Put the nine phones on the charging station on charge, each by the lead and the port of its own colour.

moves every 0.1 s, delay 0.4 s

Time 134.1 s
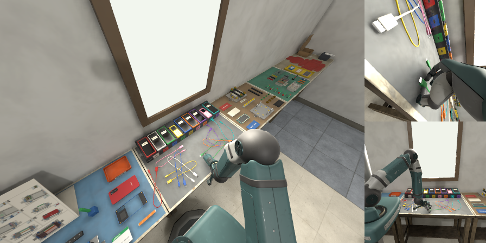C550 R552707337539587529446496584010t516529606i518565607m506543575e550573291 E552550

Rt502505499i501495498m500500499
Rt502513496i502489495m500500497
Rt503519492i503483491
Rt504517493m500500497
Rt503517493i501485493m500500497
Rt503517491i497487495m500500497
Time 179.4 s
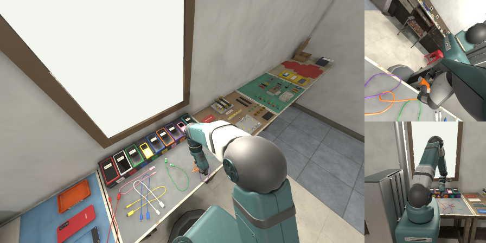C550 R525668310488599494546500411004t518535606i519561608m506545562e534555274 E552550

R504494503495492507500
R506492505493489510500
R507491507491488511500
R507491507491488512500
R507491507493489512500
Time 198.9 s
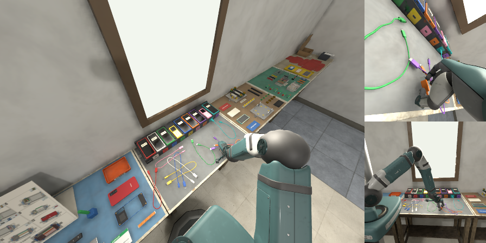C550 R575698353523597504488498599015t517526607i517568608m506544574e564568287 E552550

R489519511500499501500
hold
hold
hold
R500500501500505504500t500501500i500499500
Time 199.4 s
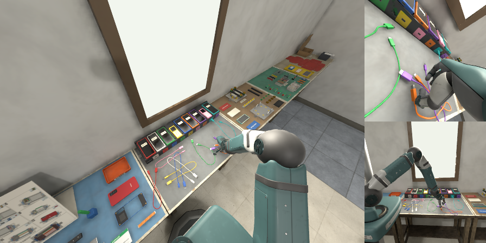C550 R571701361517598502492499600015t517526607i517568608m506544574e562571289 E552550

R501500501499512509500t500505499i500496499m500500499
R502500501499515511500t500503499i500497499m501500500
R502500501500515511500t500508497i501493497m500500498
R502500500501515511500t500501499i500498499m500500501
R502500500502516511500t500498501i500502501
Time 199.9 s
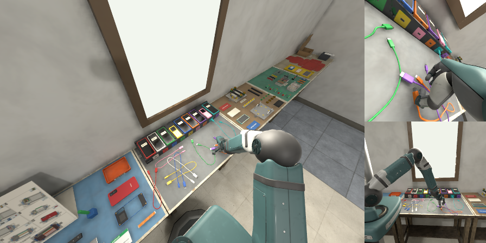C550 R570701362509600501503499600011t517528606i517565607m506543573e562572290 E552550

R502500500503515511500i499504502
R502500501503515510500
R502500501504515511500
R501500500505515511500
R501501500506514510500
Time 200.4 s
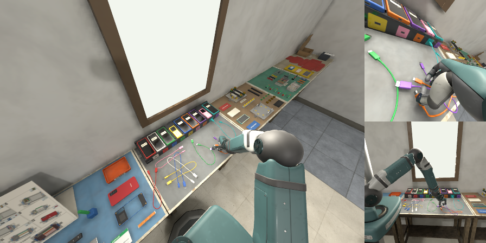C550 R570701362490599504530499595011t517529606i518565607m506543574e563572290 E552550

R502501500506514510500
R502501500507514511500
R502500501508514511500
R501500501508513510500
R501500500509512510500
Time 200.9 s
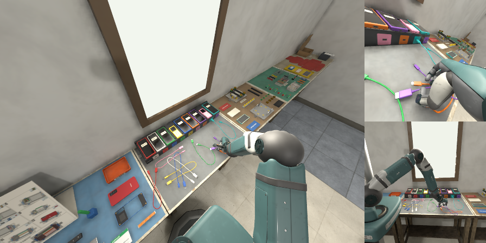C550 R570701363475596516552499585011t517528606i517566607m506543574e565573290 E552550

R502501500510512510500
R502501501511511510500
R502501501512511510500
R501500501513510510500
R501501501513509510500
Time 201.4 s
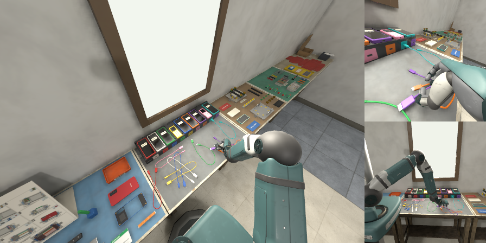C550 R570701364464585538570498571011t517528606i517566607m506543574e566576291 E552550

R501501501513508509500
R501501500508505506500
hold
hold
R496499518501499500500
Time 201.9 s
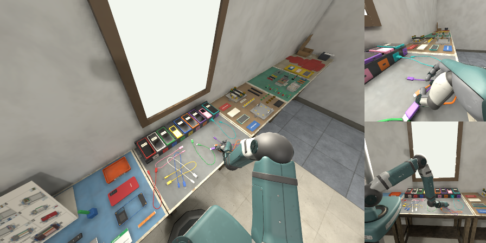C550 R571701366459567562582498557011t517528606i517566607m506543574e567583295 E552550

R493499536501498500500
R491501543500497500500
R492504538
R495509523500499500500
R499515509
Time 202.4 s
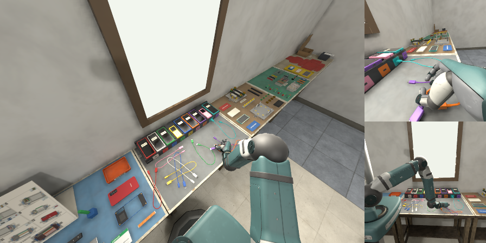C550 R569700373457564564582497557011t517528606i517566607m506543574e565586296 E552550

R501515501500500500500
R501511500
hold
hold
hold
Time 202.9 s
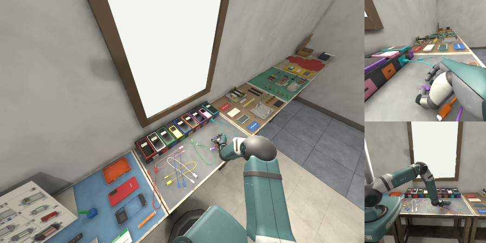C550 R567706383455564563580498559011t517528606i517566607m506543574e564594299 E552550

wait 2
Rt500505500i500495500
hold
Ri501495500
Ri501495500
Ri501495500
Rt500498500i500495500
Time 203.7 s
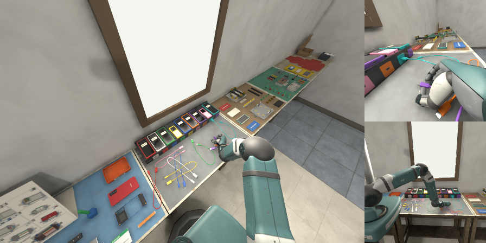C550 R567707383456564563581498559006t518532606i518562608m506543574e564595299 E552550

R500501500t500499500i500499500
R500503500t500502499i500497499m500500499
R499506500t501506498i501495497m500500497
R499508499t500507497i501494497m500500497
R499508499m500500497
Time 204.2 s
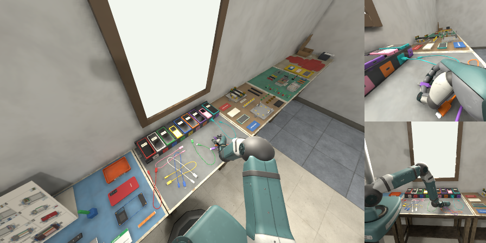C550 R567707384456564563581498559004t518532606i518557608m506543574e564595299 E552550

R499509499m500500497
R498510499m500500497
R498510499m500500497
hold
hold
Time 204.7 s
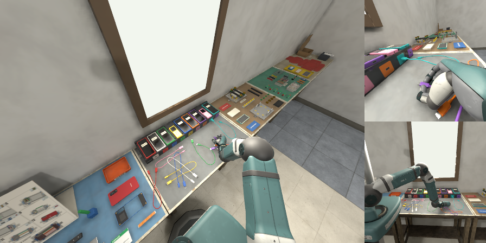C550 R568707384456564563580497559002t519534606i519556608m506544571e564596300 E552550

Rt499508496i501492496m501500497
Rt500515492i503487492
R498511499t501520489i504483489
Ri504482488m500500497
Rt501520488
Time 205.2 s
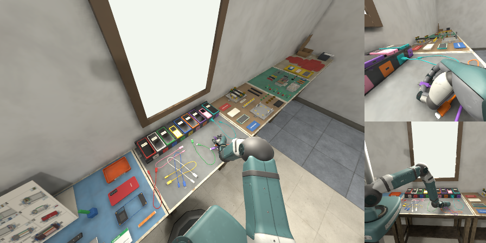C550 R568707384456564563580496559002t519534606i519556607m506545570e564596300 E552550

hold
Rm501500497
R500501501500500500500
R499501500499500501500
R499498498498501503500
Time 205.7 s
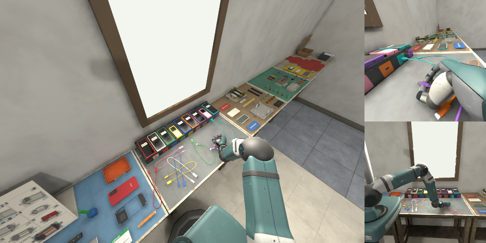C550 R568708384456564563580496560003t520534606i519556607m506546567e564596300 E552550

R501488495497501502500m500499498
R505477495496501500500
R510469496496500498500t500516491i503485491m500499498
R514466496496500497500t499512494i502489494m500500498
R521465498497502498500t499510495i502491495
R527465500498504499500
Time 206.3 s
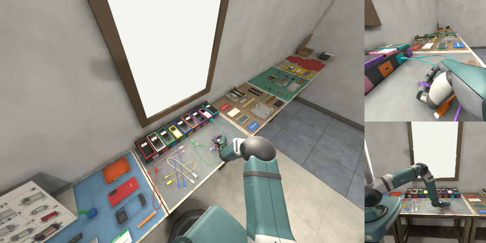C550 R569704382456566561581499559002t520534607i519556608m506546564e565589298 E552550

R531466502498504499500
R533468505499505499500
R536473508500506500500
R540480511500506500500
R542489514500506500500
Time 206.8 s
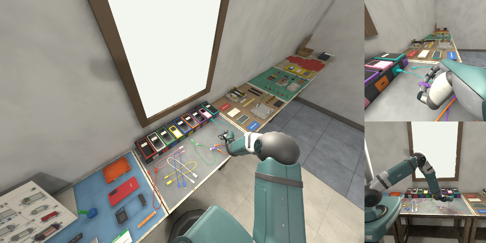C550 R579687381460570559583500556002t518534607i520556608m506545562e569574290 E552550

R543497517500506500500
R541507520500505500500t502510495i501490494m500500501
R537514521501505500500
R530522520t502512493i500488492
R521527519502503500500t502515492i500486491
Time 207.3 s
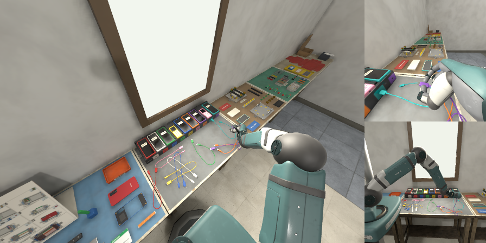C550 R599676387467571562588500547002t518534607i520556608m506545562e576573287 E552550

R512531518t502516491i499485489
R506533516502501501500t502518490i500483488
R503534515502501501500t503520488i503482487
R501533514503500501500
R500527512
